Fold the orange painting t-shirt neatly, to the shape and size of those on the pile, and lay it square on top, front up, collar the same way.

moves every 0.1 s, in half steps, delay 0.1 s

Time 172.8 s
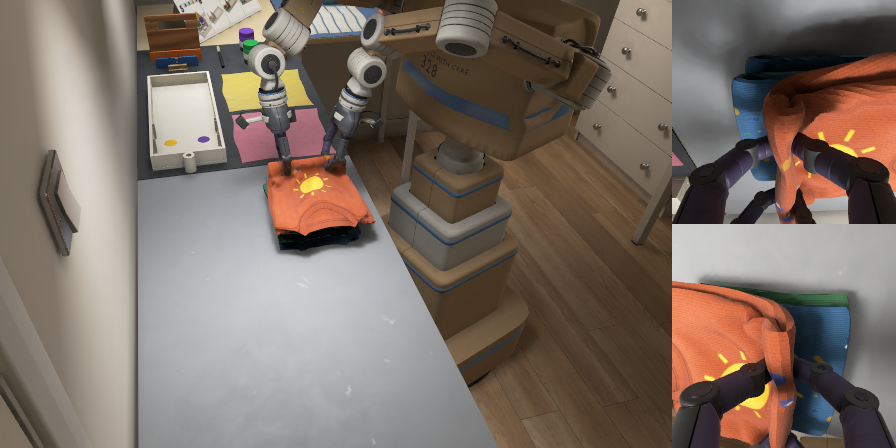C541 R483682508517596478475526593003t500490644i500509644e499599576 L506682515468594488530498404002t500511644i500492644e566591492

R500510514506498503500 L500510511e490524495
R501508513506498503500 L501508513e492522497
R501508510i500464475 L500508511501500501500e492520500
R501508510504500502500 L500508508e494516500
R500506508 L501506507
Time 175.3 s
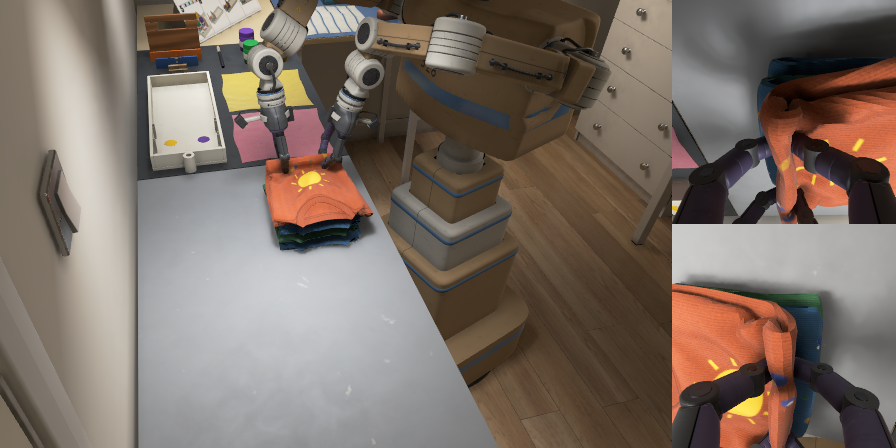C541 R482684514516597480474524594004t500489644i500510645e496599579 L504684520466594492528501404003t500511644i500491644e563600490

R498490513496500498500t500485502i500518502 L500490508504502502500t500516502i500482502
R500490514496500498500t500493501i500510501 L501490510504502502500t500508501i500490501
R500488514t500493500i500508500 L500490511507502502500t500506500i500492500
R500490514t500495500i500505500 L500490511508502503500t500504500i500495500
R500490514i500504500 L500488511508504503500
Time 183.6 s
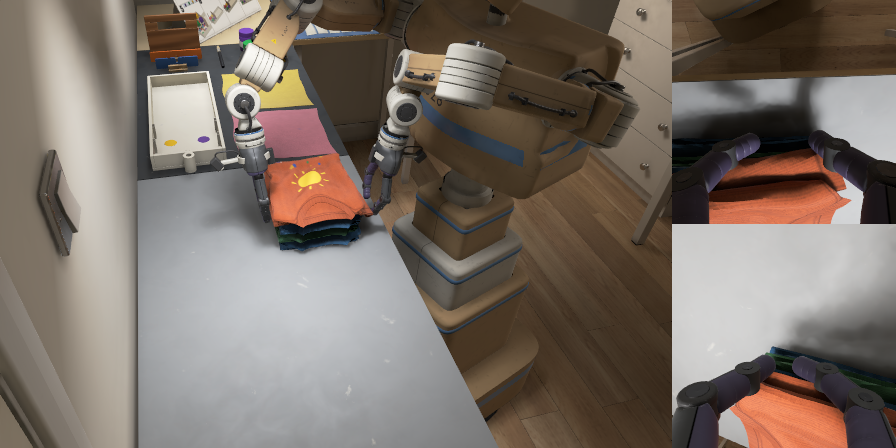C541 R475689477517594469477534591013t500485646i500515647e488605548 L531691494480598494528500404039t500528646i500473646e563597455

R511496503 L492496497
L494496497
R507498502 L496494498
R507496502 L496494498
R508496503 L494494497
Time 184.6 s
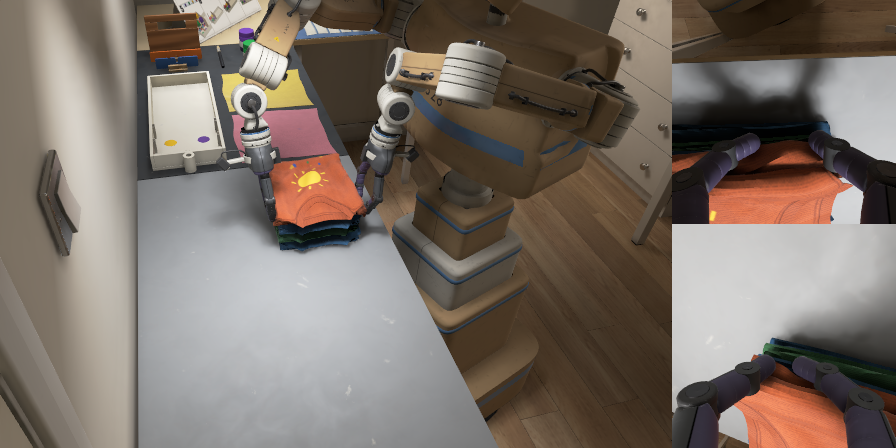C541 R477689478517594469477534591013t500485646i500515647e487604550 L527690493480598494528500404039t500528646i500473646e563597455

R507496502 L494492497
L496494498
R507498502
L499496499500500500500
hold
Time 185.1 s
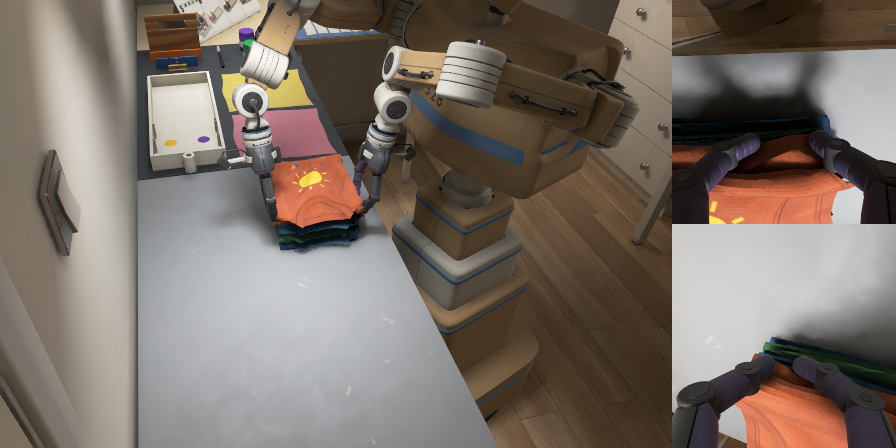C541 R478689478517594469477534591014t500485646i500515647e487603550 L526689492480598494528500404040t500529646i500473646e563597455

hold
hold
Ri500500499
hold
hold
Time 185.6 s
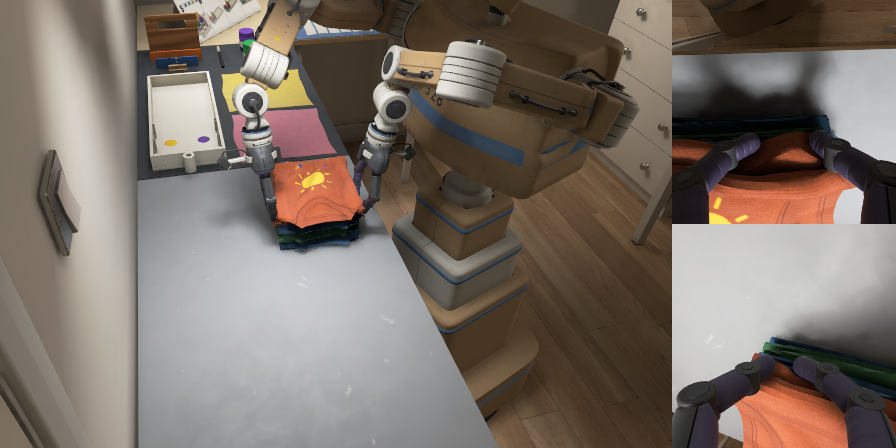C541 R478689478517594469476534591014t500485646i500516647e487603550 L526689492480598494528500404040t500529646i500473646e563597455

hold
Ri500499500
Ri500498500 Lt500499500
hold
hold
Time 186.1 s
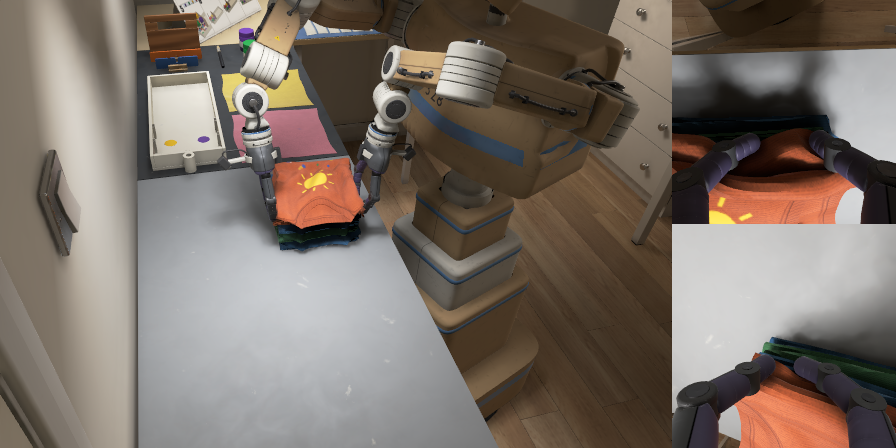C541 R478689478517594469476534591015t500485646i500516646e487603550 L526689492480598494528500404040t500529646i500473646e563597455

hold
Ri500498500
hold
hold
hold
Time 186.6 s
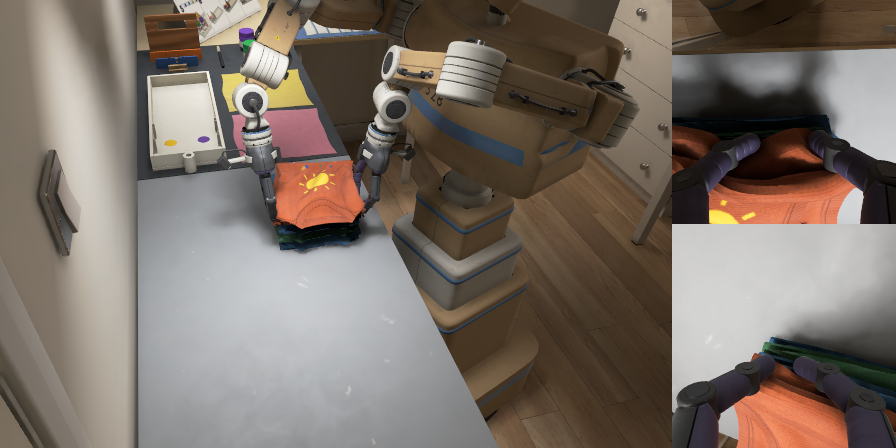C541 R478689478517594469476534591014t500485646i500515647e487603550 L526689492480598494528500404039t500528646i500473646e563597455

hold
Ri500498499
hold
hold
hold
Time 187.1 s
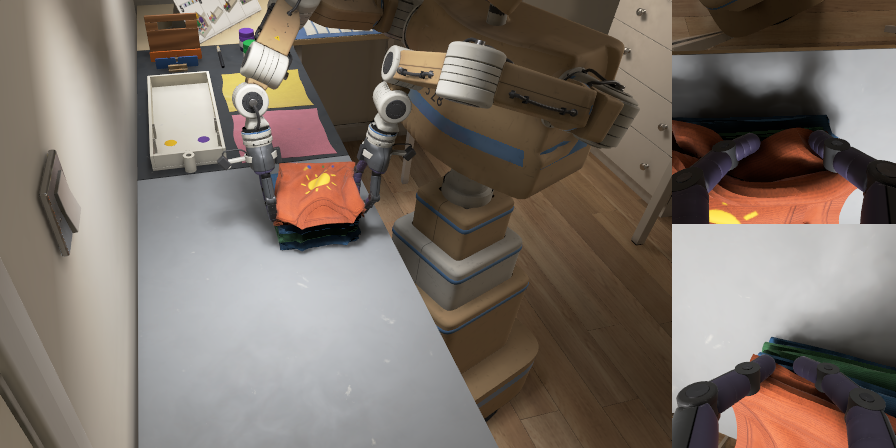C541 R478689478517594469476534591014t500485646i500515647e487603550 L526689492480598494528500404039t500528646i500473646e563597455

Ri500497500
hold
hold
Ri500498499
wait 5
Li500499501
hold
hold
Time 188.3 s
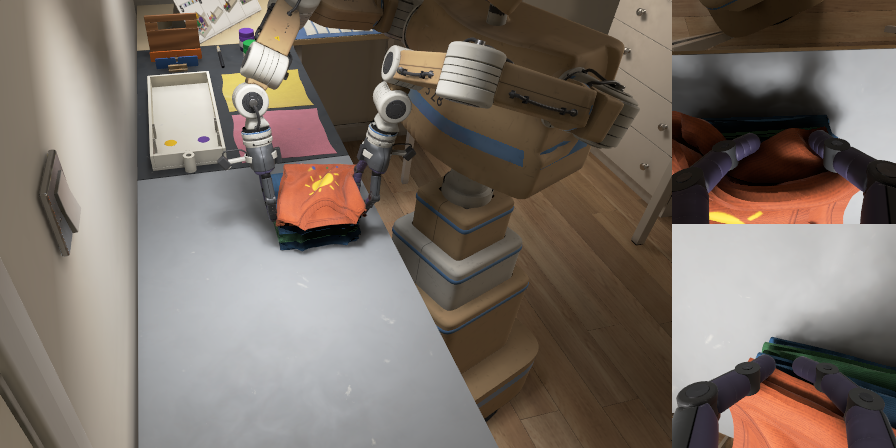C541 R478689478517594469476534591013t500485646i500515647e487603550 L526689492480598494528500404039t500528646i500472646e563597455

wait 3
Li500499500
Ri500499499
Le495524489
Li500500499e491544481
Le489552483
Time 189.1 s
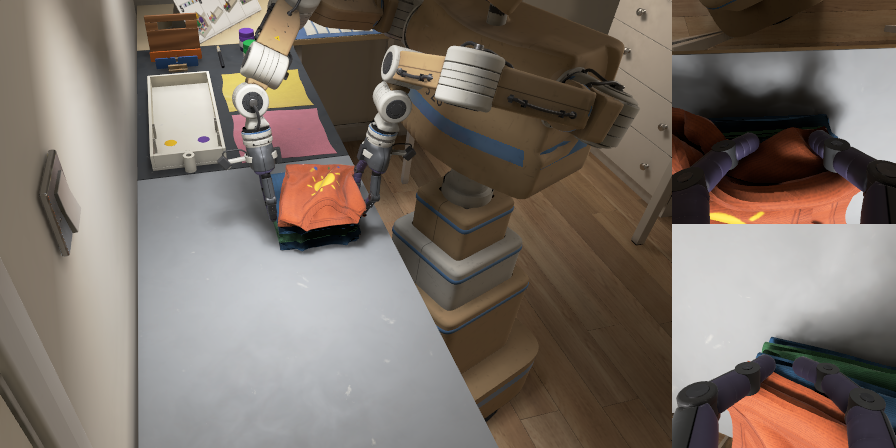C541 R478689478517594469476534591014t500485646i500515646e487603550 L526689492480598494528500404040t500528646i500472647e563598454

R507496499 L501498501
R507496499501496499500 L500498503499498501500i500499500
Ri500498500 L498498504499496501500t500500499
R506498497500496500500 L498498504501496501500e501490504
R506498497500496500500 L498498504501496501500e501488507
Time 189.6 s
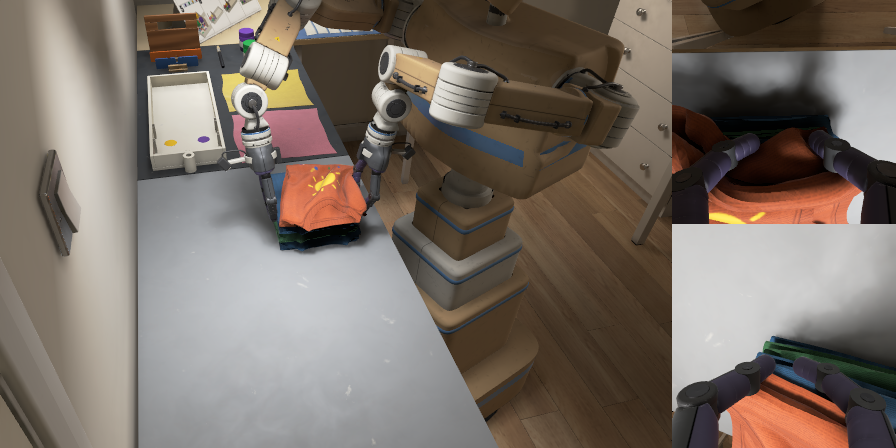C541 R478688477518594470475534591014t500485646i500515646e488603549 L525689493481598493530500405039t500528646i500472646e561604453

R506498497500496500500 L500498503500496500500e501488510
R506498497500496500500 L498498504500496500500t500497500i500505499e498500507
R504498499500496500500 L498498504t500493499i500512497e499504501
R504496499500496500500 L498498504501496501500t500489498i500516496e497510500
R503498497500496500500 L501498504t500492499i500511498e496516501
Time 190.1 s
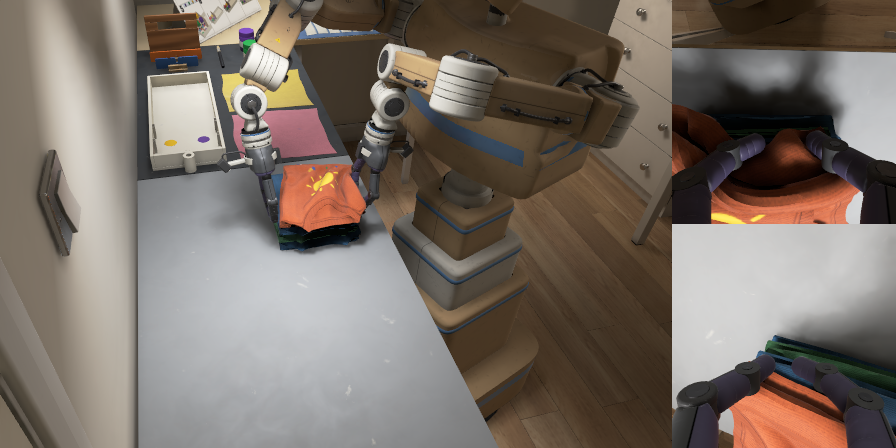C541 R478689477519594470472534590013t500485646i500514646e488604548 L525689494481598493533500406028t500524645i500480644e561602455

R503498497500496500500 L501498504500496500500t500496500i500503500e496514501
R503498497500496500500i500501500 Li500499502e497508503
Lt500500501i500498502
R503496500500498500500 Li500498502
Li500498501
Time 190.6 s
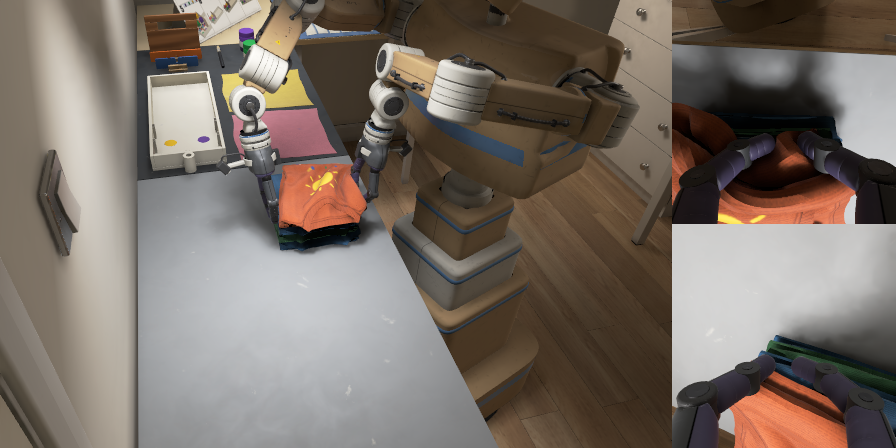C541 R478689476520594471469534589013t500485646i500514646e489604547 L524689494481598493536500407018t500519645i500485645e560604455

Ri500501501
hold
Lt500500501
Ri500501500 Li500499501
hold
hold
hold
Lt500499500i500501500
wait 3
R503498500 L503498500499500501500
R500498500500502500500 L504498502t500502500i500497500e497514497
R500498500i500501500 L507498502t500505500i500494500e499508499
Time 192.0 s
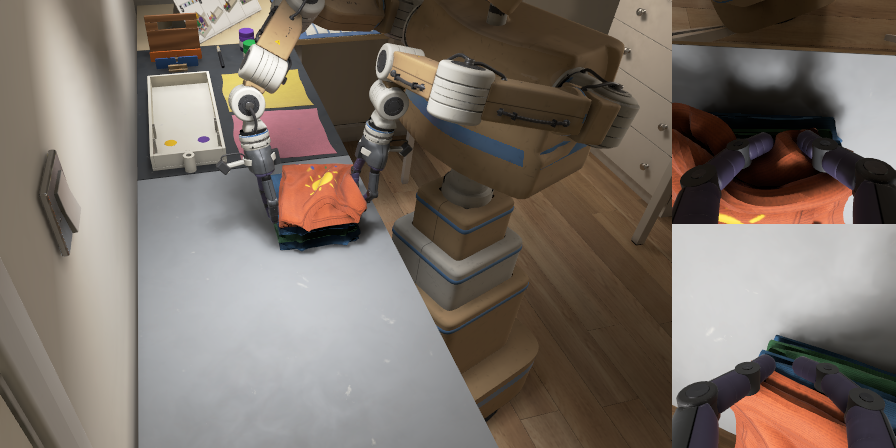C541 R478688476520594471468534589014t500485646i500515646e489604547 L525689494481598492536500407019t500519646i500483646e560604455

R499498499500502500500 L507500502t500505500i500493500e502498496
R499498499500502500500 L510498502501502501500t500505500i500494500
R497498500500502500500i500499500 L511498503t500504500i500495500
R497496500500502500500 L511498503500502500500
R497496500500502500500 L513498502500502500500e503490500
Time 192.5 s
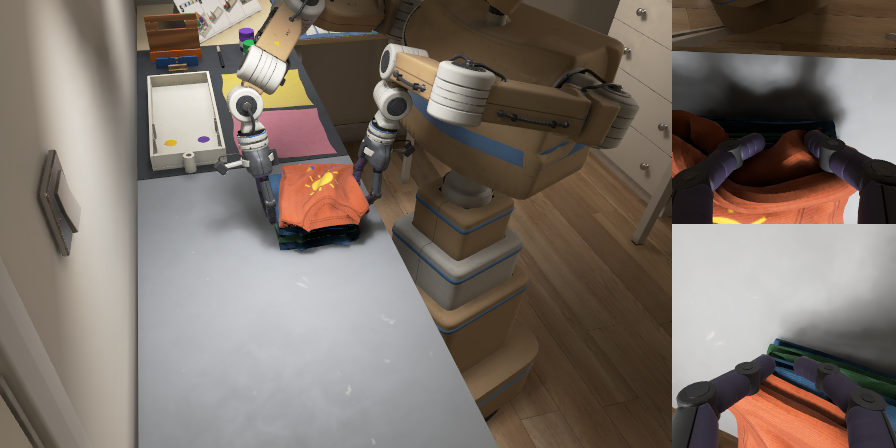C541 R477689476520594471470534589014t500485646i500516647e489605546 L526689495480598493535500406033t500525646i500476646e560605455

R497496500500502500500 L517498503e504484502
R497496500500502500500 L518498502500502500500e504484499
R496496498500502500500 L520498503500504500500
R496496498499504501500 L518498502
R497496500 L518498505500502500500
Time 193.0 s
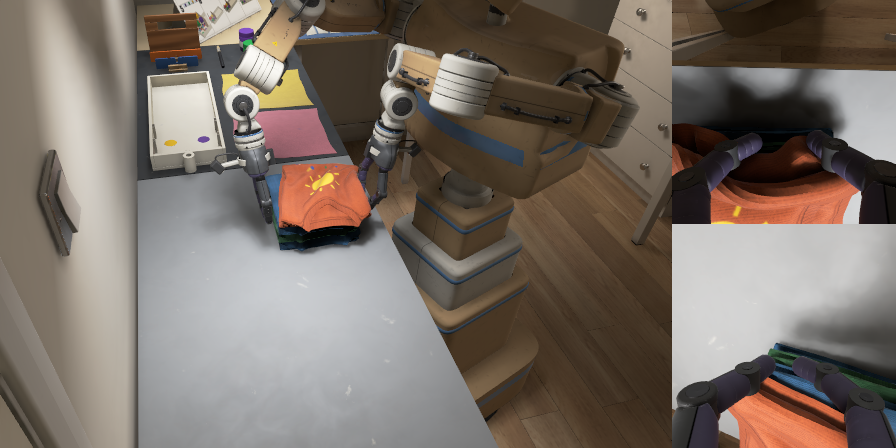C541 R475688475520593470472534590013t500485646i500515646e490605546 L529689495480598493533500406036t500527646i500474646e561602455

R497494500500502500500 L518498505500502500500
R497492500500504500500 L520496503500504500500
R497490500 L523494503500504500500e504488499
R496484501500504500500 L521492505500504500500e506484500
R494482503501504501500 L522490506
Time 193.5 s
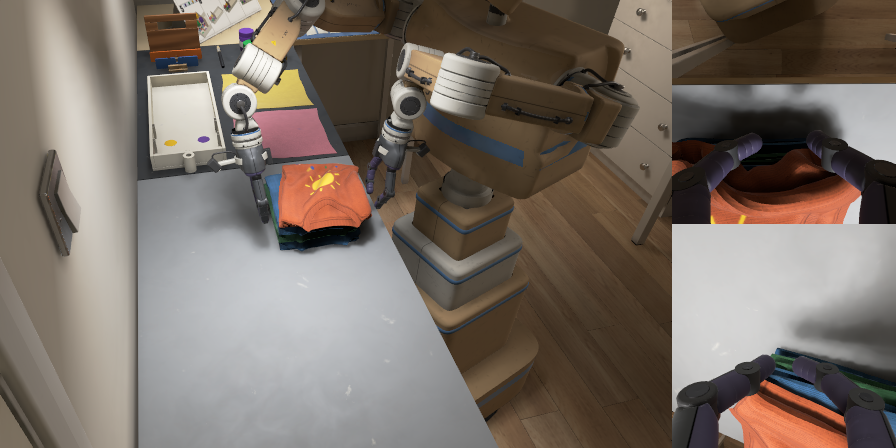C541 R474687475519593469475535590013t500485646i500515646e490605546 L534689496479598494530500405036t500527646i500474646e562600455

R494480503 L521488505500502500500
R497478503500502500500 L517486503500502500500
R500476506 L514482503
R500476506 L511478503e508476500
R501472504 L510472502
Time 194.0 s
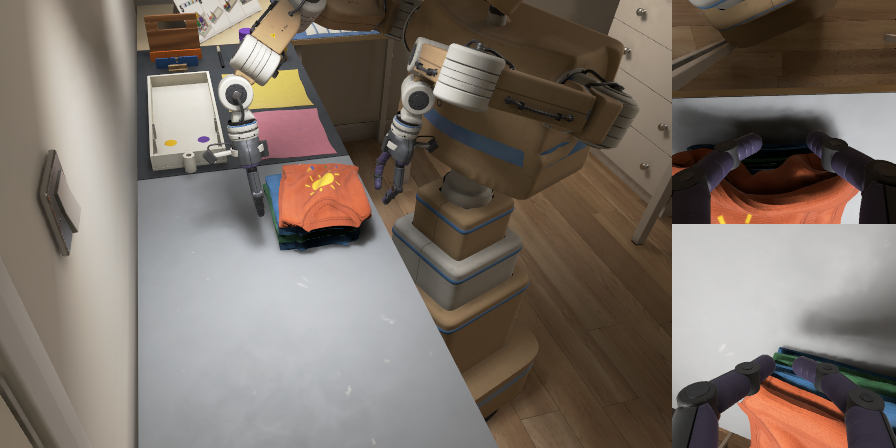C541 R472683476518593469477534591013t500485646i500515646e490603546 L538686498479598494528500404036t500527646i500474646e563598455

R501470504 L510468502
R501468504 L508462500e516468496
R500468506 L506460500e521456502
R501476504 L503472500e516470502
Le507490499
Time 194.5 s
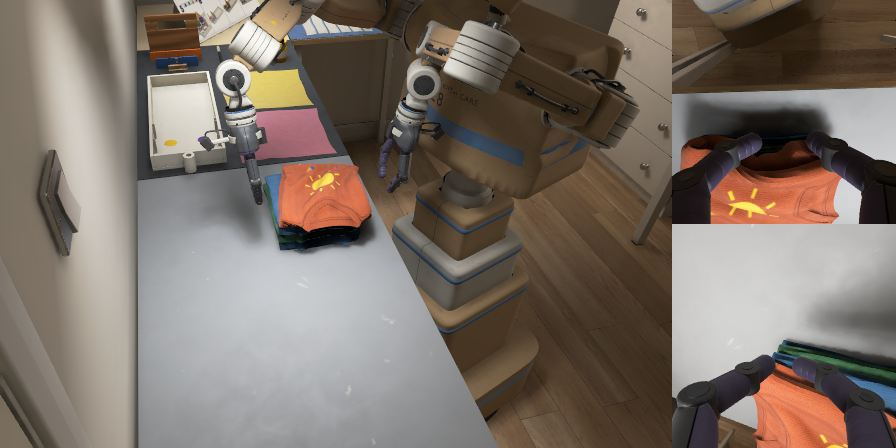C541 R471676476518593469477534591013t500485646i500515646e491598548 L540678498479598494528500404036t500527646i500474646e566588456

hold
hold
R507494510503512503500t500494500i500506500 L496494496500512500500t500506500i500494500e506492492
R514490520504522504500t500482500i500518500 L488490490500526500500t500518500i500482500
R515488524506528503500t500472500i500529500 L482488487500532500500t500528500i500471500
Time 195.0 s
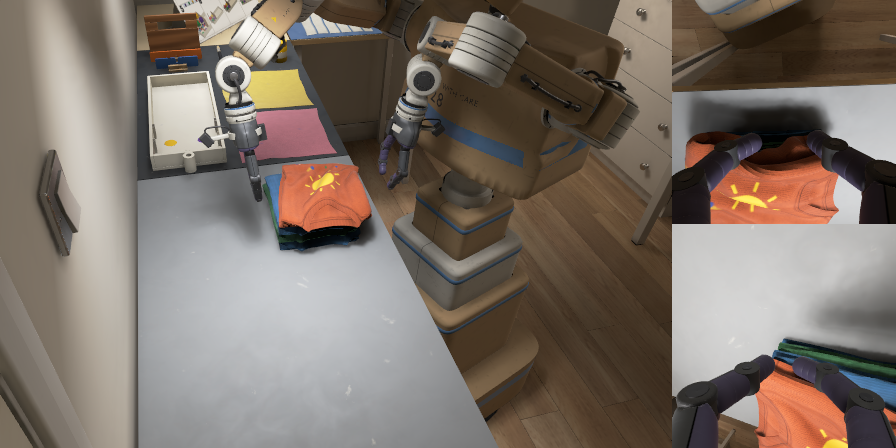C541 R471675477517594469479534592016t500483646i500516646e491597549 L539677498479598495525500403038t500528646i500473646e568586456

R516490523507528502500 L482488487499532501500t500527500i500472500
R516490523507530502500 L482490487500530503500
R516492523507530502500 L482490487500530503500
R516492523506528500500 L482490487501530501500
R518492522506528500500t500499500 L482492487500530503500
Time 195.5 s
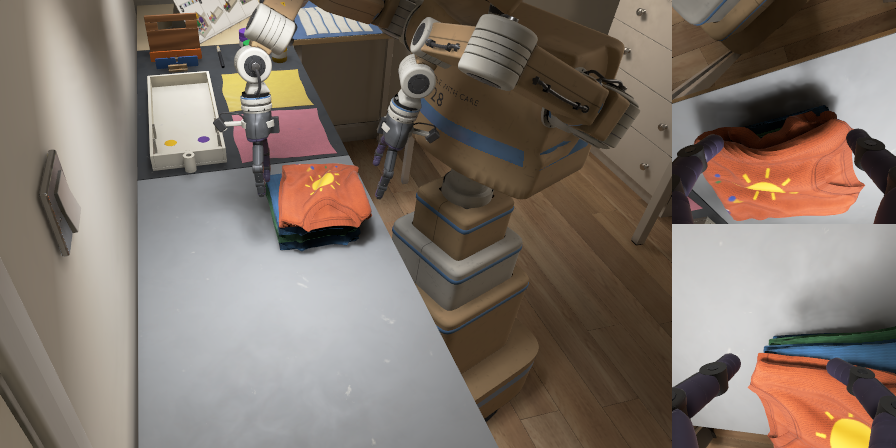C541 R474673483507596471503529596071t500456646i500544647e488593556 L534675495477597500498500400102t500560646i500441647e570585450

R519494523506530500500 L482492487500530503500
R519496523508530500500 L482492487500530503500
R518494525508528500500 L483494488501528501500e509500483
R519494523507528499500 L482494487501528501500
R519496523507530499500 L482494487500528503500
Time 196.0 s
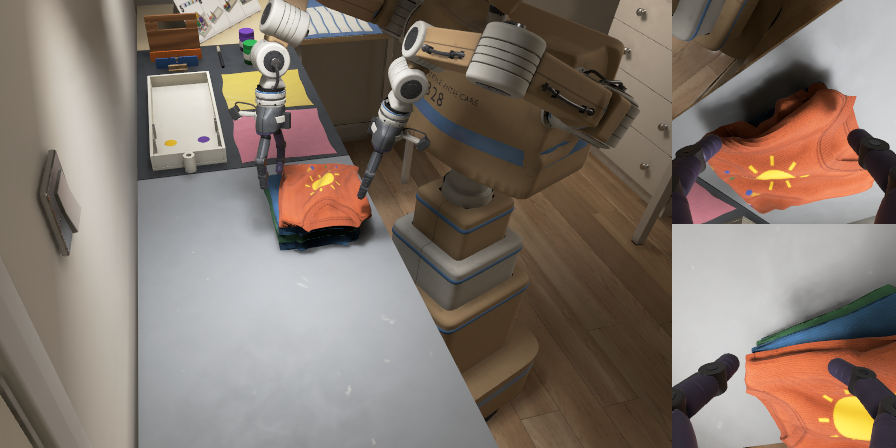C541 R478672489500597476528524593073t500455646i500544646e488591559 L528673491477597507472500404104t500561646i500440647e572586444

R519496523507530499500 L482494487500528503500
R519496523507530499500 L482496487501528501500
R519496523507528499500 L483498488501528501500
R521498525509530497500 L482498487500530503500
R522500526509532497500 L482498487500530503500
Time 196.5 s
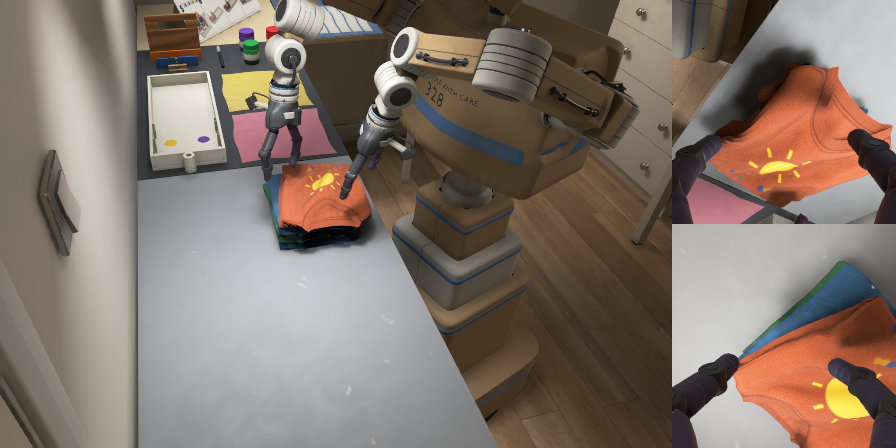C541 R482671495495598482552518584073t500455646i500544646e488590561 L523673488479597513448500415104t500561646i500440647e573587441

R525500526507534496500 L479498487501530501500
R526500528509536495500e506490497 L479500487501532501500
R526502530509538495500e510484496 L478500485503534503500
R527502532509538495500 L478502485503534503500
R529504531509538495500 L478504485501532501500
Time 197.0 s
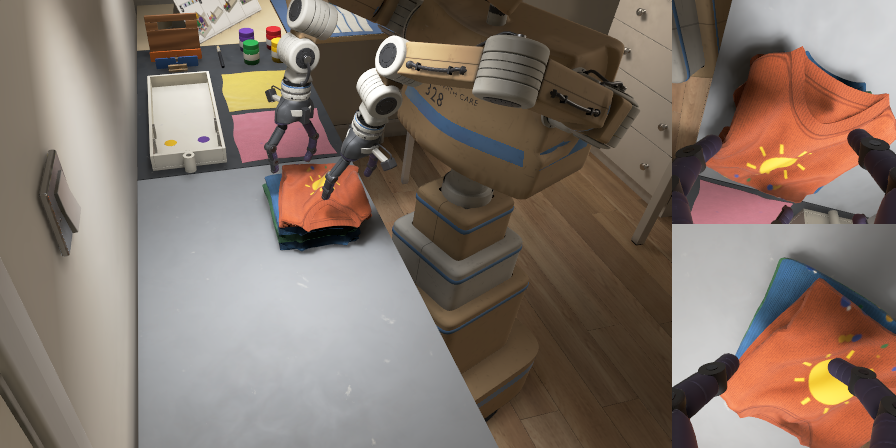C541 R488672502494599490576511564073t500455646i500544646e489587561 L517673485482596520426500433104t500561646i500440647e573588440

R526504530507536493500e501498499 L479502487500530503500
R526506528507534493500e504492502 L479502487500530503500
R525504526507532493500e503494503 L481502488501528501500
R523504525506530495500 L485504490501524501500
R519504520504526496500 L486504491501520501500
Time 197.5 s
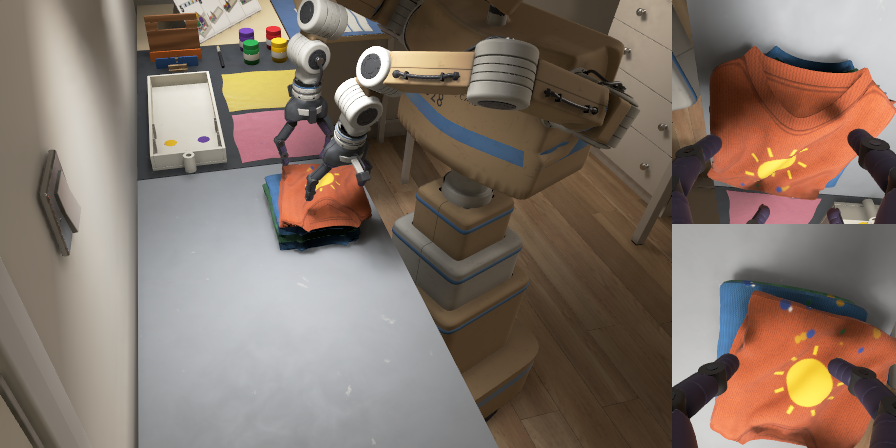C541 R494674509497600497592504540073t500455646i500544646e489586562 L512674482487596525411500454104t500561646i500440647e571590442

R515506516502520496500 L490504493500516500500
R512506513502514496500 L493504496500512500500
R511504509501510499500 L494504497500510500500
R511504506500508500500 L496504498
R510506505500508500500 L497504497500504503500
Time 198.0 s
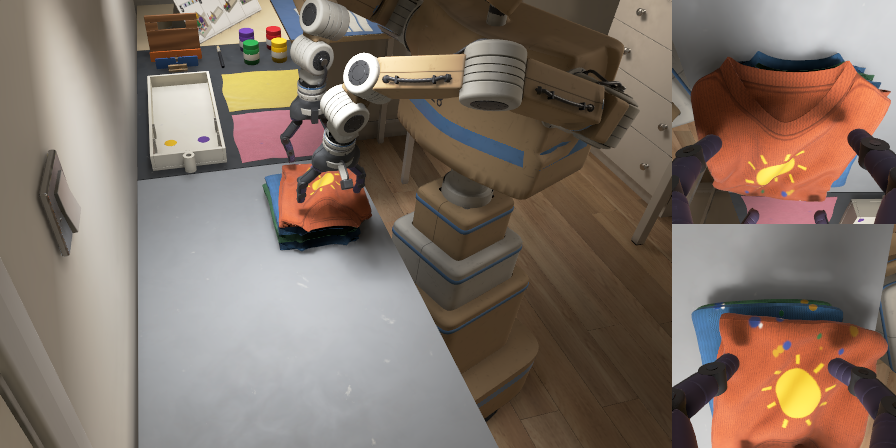C541 R497676514500600500598500521073t500455646i500544646e488588564 L508676480492596528405501469104t500561646i500440647e568592445

R507506504500506500500 L499506496500504503500
R506506503500506500500 L500506497500504500500
R506506503500504500500 L500506500500504500500
R506506503 L500506500
R504506502500502500500 L501506499
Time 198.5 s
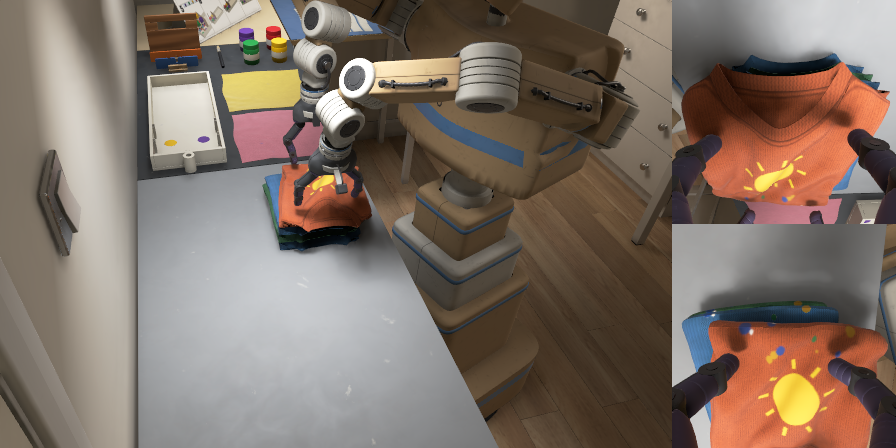C541 R499678515500600500599500515073t500455646i500544646e487589564 L507678479492596528404500473104t500561646i500440647e567594446

hold
L503500500
hold
hold
R503500500 L503500500
R503506500 L503506500
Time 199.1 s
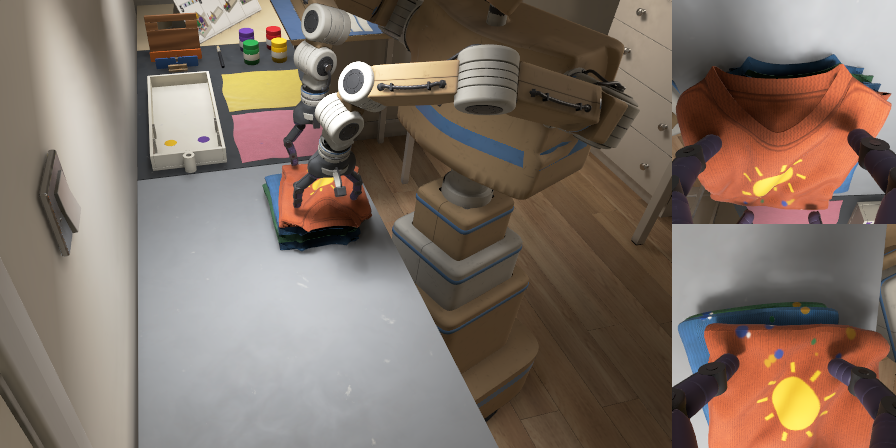C541 R499679515500600500599500515073t500455646i500544646e486590564 L507679479492596528404500473104t500561646i500440647e567595446

R503510500 L503512500
R503510500 L503514500
R503506500 L504514499
R503504500 L504512499
R503504500 L503510500
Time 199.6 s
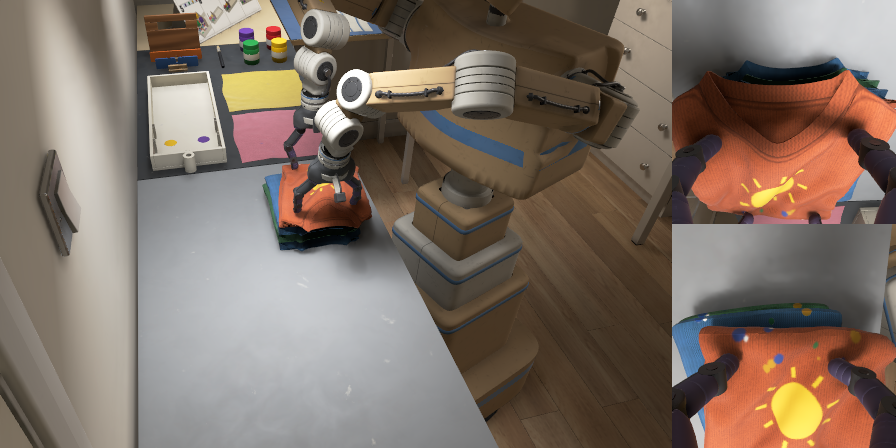C541 R499682515500600500599500515073t500455646i500544646e486591563 L507683479492596528404500473104t500561646i500440647e566597445

L503510500
R501500501 L504508502
L504504502
L503502500
R503498500
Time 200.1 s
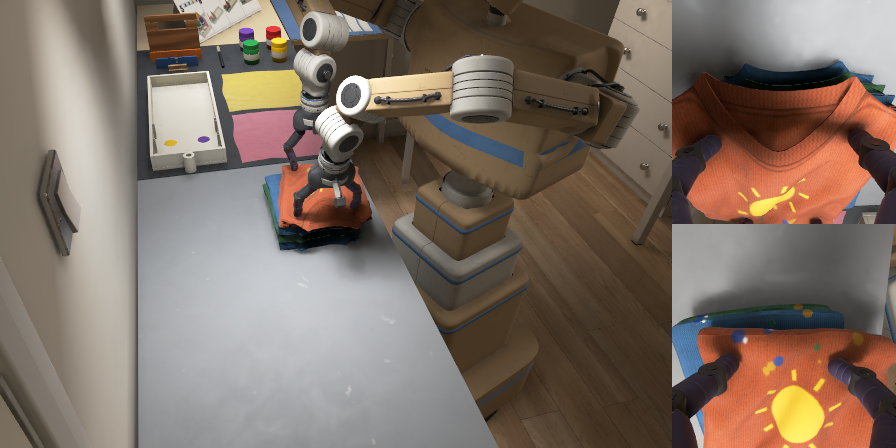C541 R499683515500600500599500515073t500455646i500544646e486592563 L507686479492596528404500473104t500561646i500440647e566598445

L503500500
R503500500 L503500500
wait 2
R503496500 Lt500499499
hold
R503498500 L503500500
hold
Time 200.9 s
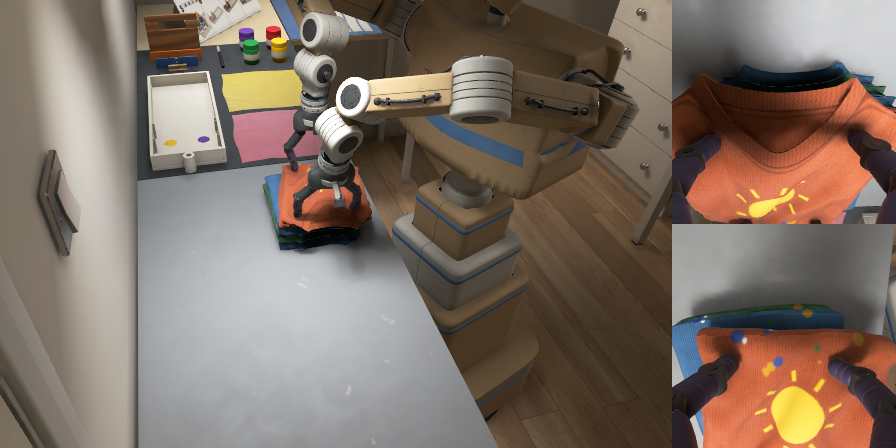C541 R499683515500600500599500515073t500455646i500544646e486592563 L507686479492596528404500473104t500560646i500440647e566599445

hold
R503498500
Lt500500501
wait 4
R503498500
hold
Lt500499500
R503498500
R503500500
Li500501501
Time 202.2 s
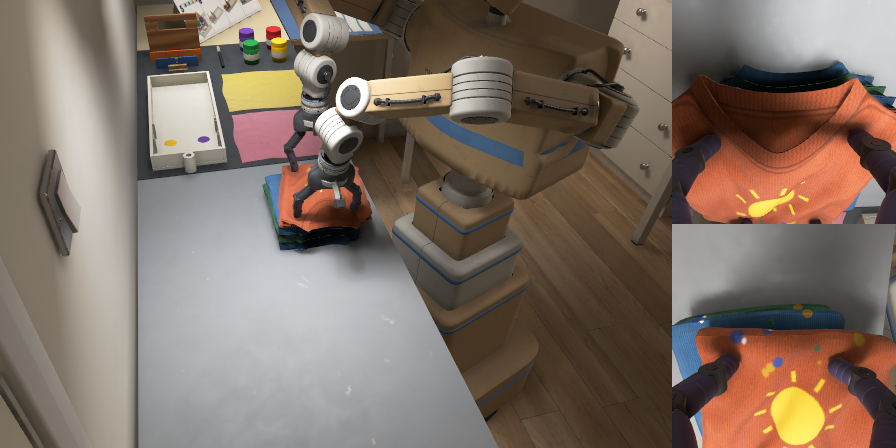C541 R499684515500600500599500515073t500455646i500544646e486593563 L507686479492596528404500473104t500561646i500440646e565599445

L504500502
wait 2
Li500501500
hold
R501498501
Lt500499501
R503500500
L503498500i500501500
R503498500
